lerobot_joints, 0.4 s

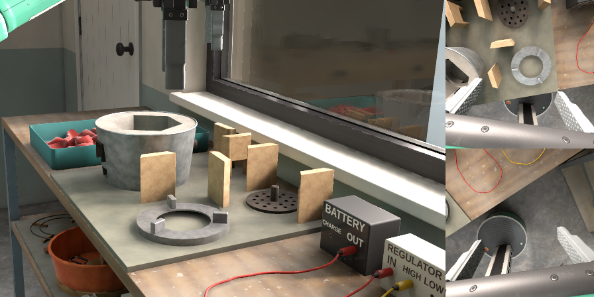R joints -22 136 38 107 -48 84 -141, 497 -297 398, 0 0 -100, 0 -100 0, 110. L joints 122 37 -103 90 115 -97 52, 598 198 380, 0 0 -100, 0 -100 0, 110. Torso joints 623. Base. Camera 465 -1003 507, 13 95 -28, 99 -12 3
{"right_j1.pos": -22.0, "right_j2.pos": 136.1, "right_j3.pos": 38.3, "right_j4.pos": 107.2, "right_j5.pos": -47.7, "right_j6.pos": 84.2, "right_j7.pos": -140.6, "right_grip.pos": 100, "left_j1.pos": 122.2, "left_j2.pos": 37.3, "left_j3.pos": -102.8, "left_j4.pos": 90.4, "left_j5.pos": 115.2, "left_j6.pos": -97.2, "left_j7.pos": 51.8, "left_grip.pos": 100, "t1.pos": 623.3, "forward.pos": 0.0, "left.pos": 0.0, "turn_left.pos": 0.0}

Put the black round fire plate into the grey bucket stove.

{"right_j1.pos": -21.9, "right_j2.pos": 136.5, "right_j3.pos": 38.5, "right_j4.pos": 107.4, "right_j5.pos": -47.6, "right_j6.pos": 84.1, "right_j7.pos": -140.2, "right_grip.pos": 100, "left_j1.pos": 122.3, "left_j2.pos": 37.9, "left_j3.pos": -102.7, "left_j4.pos": 90.8, "left_j5.pos": 115.2, "left_j6.pos": -97.1, "left_j7.pos": 51.7, "left_grip.pos": 100, "t1.pos": 623.3, "forward.pos": 26.7, "left.pos": -45.0, "turn_left.pos": -3.0}
